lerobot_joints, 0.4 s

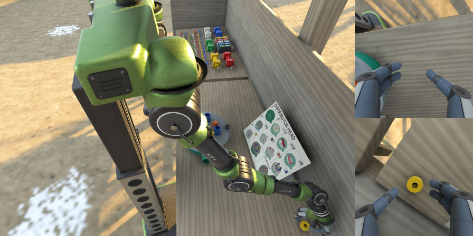R joints 19 25 47 -37 -44 -119, 595 -448 875, 1 -1 -100, -51 86 -1, 63, tips 0 -41 145, 12 39 146, -12 40 147. L joints 43 -12 108 -13 -58 -159, 336 491 968, -1 -1 -100, 48 88 -1, 50, tips 0 34 146, 12 -33 146, -12 -33 147. Torso joints 827. Base. Camera 16 -561 1888, 13 68 -72, 96 -26 -7
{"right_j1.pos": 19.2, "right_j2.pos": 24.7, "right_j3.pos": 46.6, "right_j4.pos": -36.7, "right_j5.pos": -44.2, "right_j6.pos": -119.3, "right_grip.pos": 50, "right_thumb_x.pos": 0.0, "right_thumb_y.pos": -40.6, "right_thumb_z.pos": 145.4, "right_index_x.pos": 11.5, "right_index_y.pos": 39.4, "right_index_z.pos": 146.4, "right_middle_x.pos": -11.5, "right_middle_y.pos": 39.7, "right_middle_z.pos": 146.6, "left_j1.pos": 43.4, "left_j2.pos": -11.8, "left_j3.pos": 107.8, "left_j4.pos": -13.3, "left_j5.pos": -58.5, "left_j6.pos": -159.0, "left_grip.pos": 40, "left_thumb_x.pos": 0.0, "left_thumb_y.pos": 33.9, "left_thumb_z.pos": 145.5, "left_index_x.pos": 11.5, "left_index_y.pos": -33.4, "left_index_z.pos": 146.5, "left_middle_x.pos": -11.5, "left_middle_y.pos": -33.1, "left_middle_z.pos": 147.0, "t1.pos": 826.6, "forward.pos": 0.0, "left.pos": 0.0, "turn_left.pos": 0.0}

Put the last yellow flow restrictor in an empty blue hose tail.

{"right_j1.pos": 19.3, "right_j2.pos": 29.4, "right_j3.pos": 33.3, "right_j4.pos": -42.2, "right_j5.pos": -37.5, "right_j6.pos": -111.4, "right_grip.pos": 24, "right_thumb_x.pos": 0.0, "right_thumb_y.pos": -22.4, "right_thumb_z.pos": 145.4, "right_index_x.pos": 11.5, "right_index_y.pos": 21.4, "right_index_z.pos": 146.5, "right_middle_x.pos": -11.5, "right_middle_y.pos": 21.6, "right_middle_z.pos": 146.7, "left_j1.pos": 43.5, "left_j2.pos": -11.8, "left_j3.pos": 107.8, "left_j4.pos": -13.3, "left_j5.pos": -58.5, "left_j6.pos": -159.0, "left_grip.pos": 40, "left_thumb_x.pos": 0.0, "left_thumb_y.pos": 34.4, "left_thumb_z.pos": 145.5, "left_index_x.pos": 11.5, "left_index_y.pos": -33.4, "left_index_z.pos": 146.5, "left_middle_x.pos": -11.5, "left_middle_y.pos": -33.1, "left_middle_z.pos": 147.0, "t1.pos": 826.6, "forward.pos": 0.1, "left.pos": 0.0, "turn_left.pos": 0.0}
